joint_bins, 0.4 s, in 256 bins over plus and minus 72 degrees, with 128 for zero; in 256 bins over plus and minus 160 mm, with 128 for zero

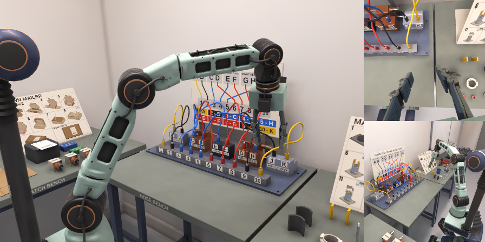R joints 43 22 5 63 11 85 -53, 501 -310 233, 28 6 -96, 24 -97 1, 60. Torso joints 138. Base. Camera -340 -709 572, 71 64 -29, 66 -75 -4

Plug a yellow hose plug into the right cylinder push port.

done
